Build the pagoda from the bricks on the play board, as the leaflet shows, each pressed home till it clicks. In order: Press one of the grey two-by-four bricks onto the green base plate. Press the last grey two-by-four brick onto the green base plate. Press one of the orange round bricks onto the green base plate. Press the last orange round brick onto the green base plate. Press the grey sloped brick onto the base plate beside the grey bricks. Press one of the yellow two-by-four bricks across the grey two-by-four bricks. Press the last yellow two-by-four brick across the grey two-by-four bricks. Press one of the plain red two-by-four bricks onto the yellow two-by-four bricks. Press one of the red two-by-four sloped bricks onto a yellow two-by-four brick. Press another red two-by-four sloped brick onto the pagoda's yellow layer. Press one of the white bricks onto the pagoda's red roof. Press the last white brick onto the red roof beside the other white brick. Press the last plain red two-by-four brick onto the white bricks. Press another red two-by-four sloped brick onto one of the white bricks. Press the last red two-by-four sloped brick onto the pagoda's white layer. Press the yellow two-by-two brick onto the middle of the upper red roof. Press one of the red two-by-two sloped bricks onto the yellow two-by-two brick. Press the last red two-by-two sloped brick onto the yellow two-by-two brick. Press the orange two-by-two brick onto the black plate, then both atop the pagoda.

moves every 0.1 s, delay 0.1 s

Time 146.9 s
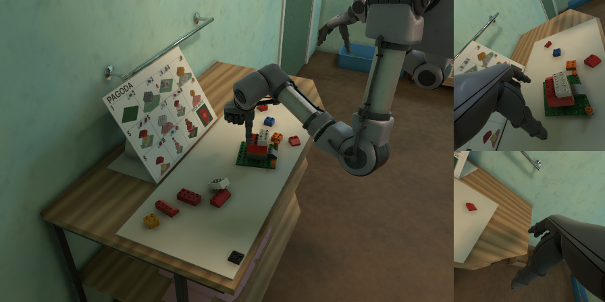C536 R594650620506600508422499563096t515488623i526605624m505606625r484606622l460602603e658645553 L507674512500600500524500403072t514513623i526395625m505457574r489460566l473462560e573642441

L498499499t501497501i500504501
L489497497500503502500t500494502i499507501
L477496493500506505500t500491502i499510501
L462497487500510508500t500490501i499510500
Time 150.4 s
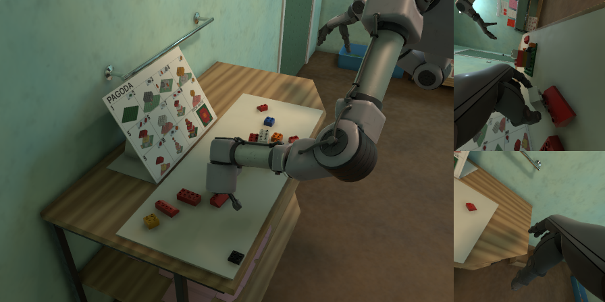C536 R594650620505600508422499563096t515488623i526605624m505606625r484606622l460602603e658645553 L489695478456576547438512422030t515484625i523423626m505456574r489460566l473462560e549614402

L499499500500500500500t500495500i500505500
Lt500496500i500505500
L500500500t500496500i500505500
Lt500496500i500505500
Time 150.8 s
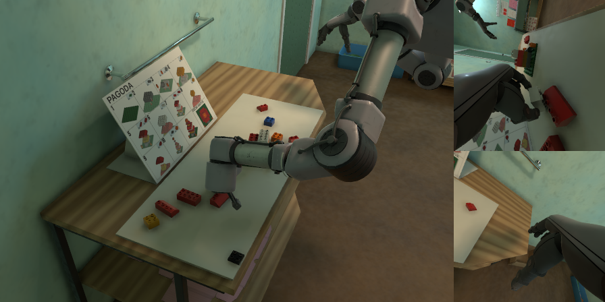C536 R594650620506600508422499563096t515488623i526605624m505606625r484606622l460602603e658645553 L489694478456577547438512422020t515478625i523430626m505456574r489460566l473462560e549614402

Lt500495500i500505500
Lt500498499i500503499
Lt500493498i499507498m500500498r500500498l500500499
Lt501488497i499512496m500500497r500500497l500500497
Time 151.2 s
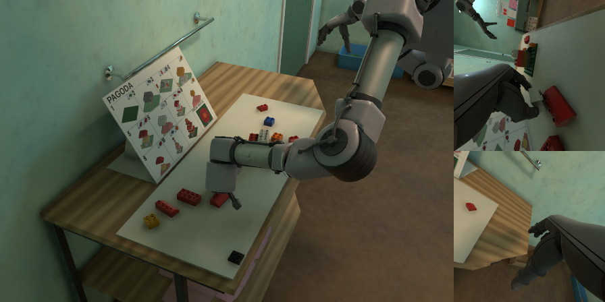C536 R594650620506600508422499563096t515488623i526605624m505606625r484606622l460602603e658645553 L489694478456577547438512422016t515476625i522433626m505456574r489460566l473462560e549614402

Lt501487497i499512496m500500497r500500497
Lt502487497i499513496m500500497r500500497l500500497
Lt503487497m500500497r500500497l500500498
Li499512497m500500497r500500497l500500498
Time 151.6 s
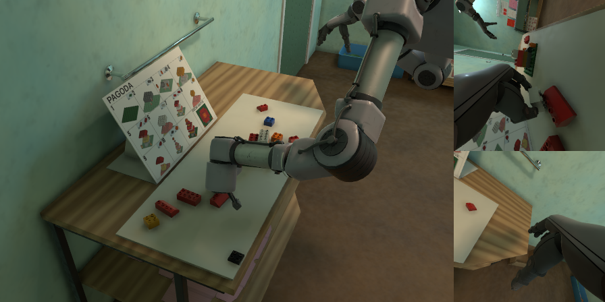C536 R594650620506600508422499563096t515488623i526605624m505606625r484606622l460602603e658645553 L489694478456577547438512422015t514475624i522434625m505456571r489460563l473462557e549614402

L500498500m500500497r500500497l500500498
L500494500500499500500
L500485501499498499500m500500497r500499497l500499498
L500478502497497496500
